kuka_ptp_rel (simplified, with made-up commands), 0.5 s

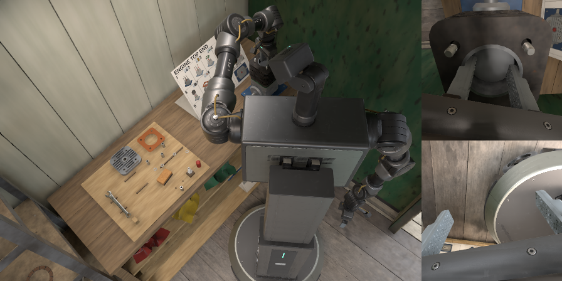R joints 17 28 -123 57 0 -25 -136, 106 -322 537, 0 0 -100, -97 26 0, 110. L joints 101 1 -127 60 -62 28 98, 640 110 1067, -1 -1 -100, 81 58 -1, 41. Torso joints 891. Base. Camera -556 127 2332, 51 13 -85, 11 -99 -9

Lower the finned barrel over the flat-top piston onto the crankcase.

R: PTP_REL {A1 -0.10, A2 0.03, A3 -0.07, A4 0.05, A5 0.26, A6 -0.12, A7 -0.06}
L: PTP_REL {A1 1.13, A2 0.67, A3 0.90, A4 1.74, A5 -0.79, A6 -0.34, A7 0.55}
L: GRIP(70.0)
